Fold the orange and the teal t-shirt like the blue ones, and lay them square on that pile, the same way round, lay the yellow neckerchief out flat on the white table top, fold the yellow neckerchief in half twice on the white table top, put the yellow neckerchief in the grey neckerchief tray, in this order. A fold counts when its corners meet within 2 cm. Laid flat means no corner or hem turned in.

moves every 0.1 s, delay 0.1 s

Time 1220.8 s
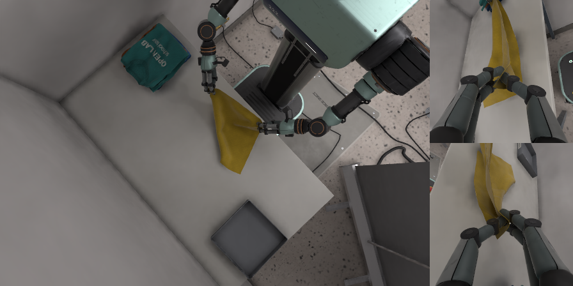C584 R500803336507558419457429445000t500500643i512504648m488503646e548728427 L549806299416554511552571548000t500506645i512497646m488498646e646725330

R491484489499505492500 L485485482505502497500
R491484489500504492500 L485484483505502497500
R490484489501503493500 L485483483505501497500
R490483489502501494500 L486482484504501497500
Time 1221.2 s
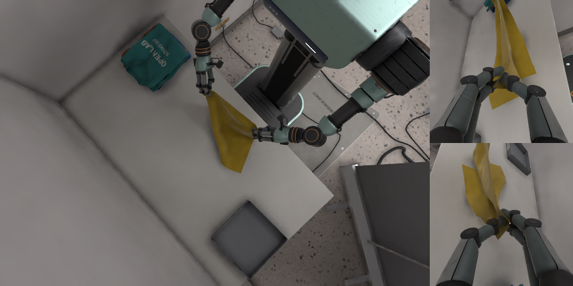C584 R495796332509557418446434448000t500500643i512505648m488503646e545729427 L543799292419556516556566551000t500506645i512497646m488498646e644727324

R490483489502501495500 L485482484504501497500
R489482488502500495500 L486481485504501497500
R489482487502499495500 L486481485504501497500
R489482487502499496500 L486482485504501498500
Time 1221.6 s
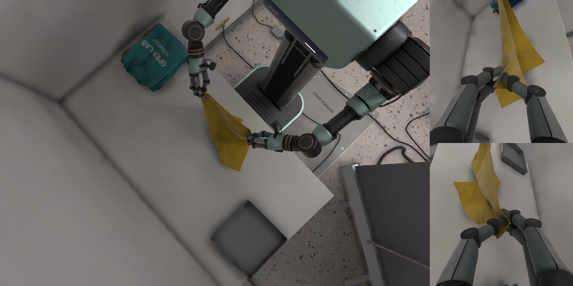C584 R491789328512559420440440447000t500500643i512505648m488503646e540731426 L537790286422559521559560554000t500506645i512497646m488498646e642730318

R489482488503499496500 L485481485504500498500
R489482487503499496500 L486481485504500497500
R489482487502500496500 L486481485504501497500
R489483488502500496500 L487483486504501498500
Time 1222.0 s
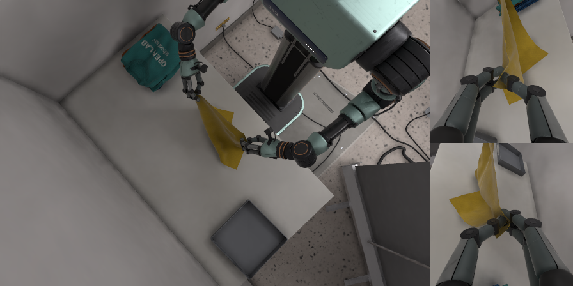C584 R485781324517561423438446444000t500500643i512505648m488503646e533734422 L530782280424561524562554557000t500506645i512497646m488498646e638733312

R494489491 L492489491
hold
R503501499
hold
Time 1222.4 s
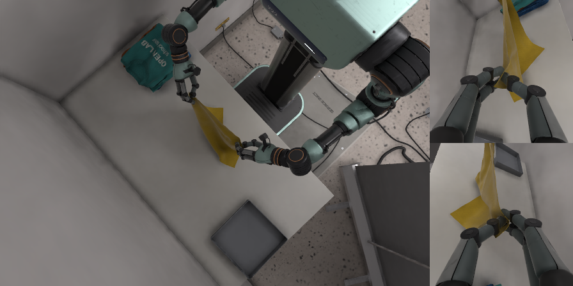C584 R482776320519562424436449443000t500500643i512505648m488503646e528735419 L526777276426562527564551558000t500506645i512497646m488498646e634735307

hold
hold
hold
hold
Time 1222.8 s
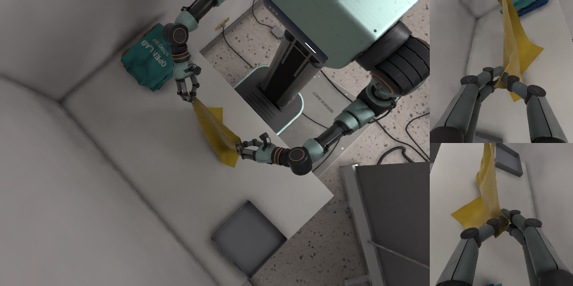C584 R482776321519562424436449443000t500500643i512505648m488503646e528735419 L526777276426561527563551558000t500506645i512497646m488498646e634735307

R497493493501500498500 L496493493502501499500
R491486489502499496500 L489485488503501498500
R486482485502499496500 L485482484504501497500
R485484485503499496500 L485484484504501497500
